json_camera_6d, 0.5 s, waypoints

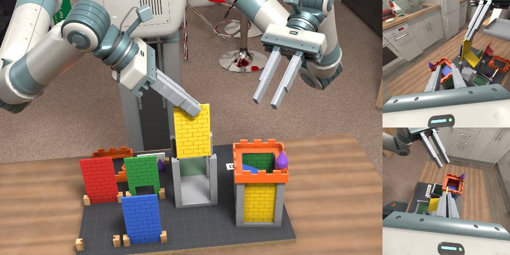R 4 -40 884, 73 53 44, 8 57 -82, 3. L 158 -59 921, -44 87 -21, -81 -30 50, 30. Camera 753, -5 -82 -57
{"right": {"position": [0.004, -0.040, 0.884], "rotation": [0.683, -0.631, -0.369, 0.081, 0.567, -0.819], "gripper": 0.003}, "left": {"position": [0.158, -0.059, 0.921], "rotation": [-0.373, -0.390, -0.842, -0.815, -0.296, 0.498], "gripper": 0.030}}

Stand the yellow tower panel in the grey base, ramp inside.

{"right": {"position": [0.007, 0.016, 0.922], "rotation": [0.682, -0.631, -0.369, 0.081, 0.567, -0.819], "gripper": 0.000}, "left": {"position": [0.158, -0.059, 0.921], "rotation": [-0.374, -0.390, -0.842, -0.815, -0.296, 0.499], "gripper": 0.030}}
